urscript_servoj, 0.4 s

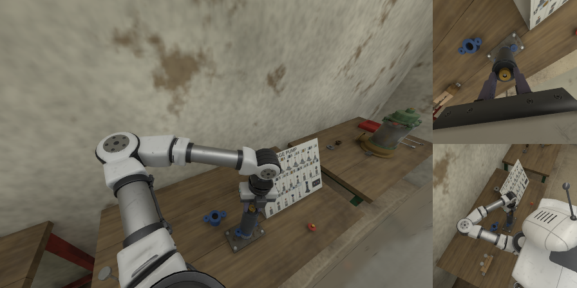R joints -14 103 86 135 78 84 -97, 431 -274 229, 0 1 -100, -42 -91 -1, 37. Torso joints 664. Base. Camera 247 -38 728, 71 -35 -61, -44 -90 0
servoj([-0.2388, 1.7988, 1.5063, 2.3646, 1.3650, 1.4597, -1.6848])
rq_move(170)
set_torso([0.664])
set_base([0.000, 0.000, 0.0000])

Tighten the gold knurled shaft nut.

servoj([-0.2432, 1.8896, 1.5464, 2.3667, 1.3298, 1.3666, -2.5800])
rq_move(255)
set_torso([0.665])
